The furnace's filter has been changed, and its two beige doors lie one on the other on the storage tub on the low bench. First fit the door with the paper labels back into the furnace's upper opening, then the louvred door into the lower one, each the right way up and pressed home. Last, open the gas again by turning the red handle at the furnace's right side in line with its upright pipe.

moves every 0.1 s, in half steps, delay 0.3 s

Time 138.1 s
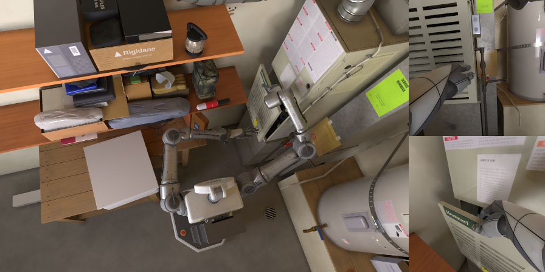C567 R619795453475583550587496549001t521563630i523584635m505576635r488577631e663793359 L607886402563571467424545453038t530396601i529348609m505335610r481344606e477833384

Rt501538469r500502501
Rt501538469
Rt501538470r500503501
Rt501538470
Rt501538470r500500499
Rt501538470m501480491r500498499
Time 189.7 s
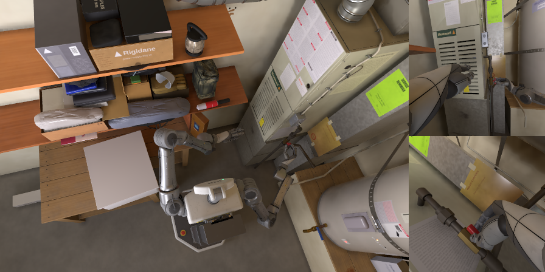C567 R692901403485489598596473511012t517539634i519570635m506566634r489561630e645924273 L582872393568571480435546440038t530396601i528348608m504334610r481344605e473789366

Rt502545474i490476491m500495498r500499500
Rt502546474r500497499
Rt502546474i493474489r500500499
R506498498t502545474i495473489r500502500
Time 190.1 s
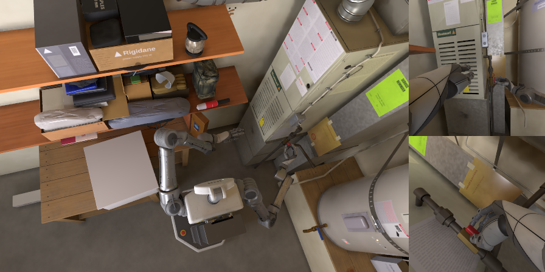C567 R693901403485489598596475512013t516538634i531570635m506565634r489564631e646924272 L582872393568571480434546440038t530396601i528348608m504334610r481344605e473789366

Rt502545474r500499500
Rt503545474r500496499
Rt503545474
Rt503545474r500501500
Rt503545474r500502501
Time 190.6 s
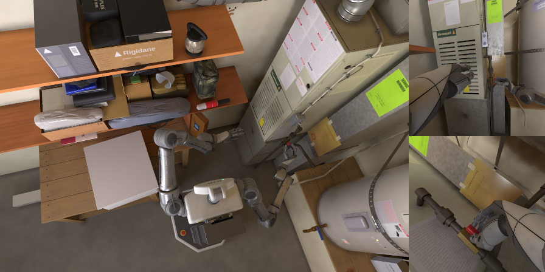C567 R693901403485489598596473511013t517538634i528570635m506565634r489563630e645924273 L582872393568571480435546440038t530396601i528348608m504334610r481344605e473789366

Rt503545474r500501500
Rt503545474i494473488m500495498r500499500
Rt503545474
Rt503545474
Rt503545474r500501500
Rt503545474r500502500
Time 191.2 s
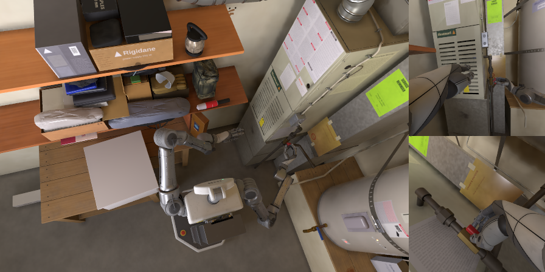C567 R693901403485489598596473511013t517539634i527570635m506565634r489563630e645924273 L582872393568571480435546440038t530396601i528348608m504334610r481344605e473789366

Rt503545474r500501500
Rt503545474r500497499
Rt503545474m500495499r500495498
Rt503545474i497473488r500497499
Rt503545474r500501500
Rt502545474m500495498r500500501
Rt502545474i503474489r500499500
Rt502545474r500499500
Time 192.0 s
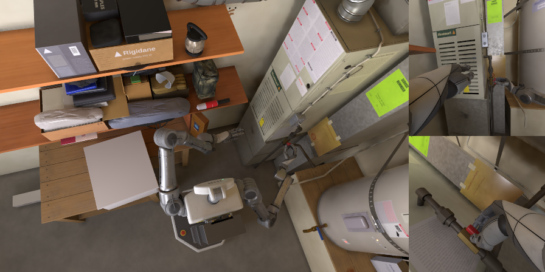C567 R693901403485489598596473511012t517539634i522569635m506566635r489561630e646924273 L582872393568571480435546440038t530396601i528348608m504334610r481344605e473789366

Rt502545474r500503501
Rt501545474
Rt501545474r500502500
Rt501545474r500499499
Rt501545474r500497499
Rt500545474r500495498
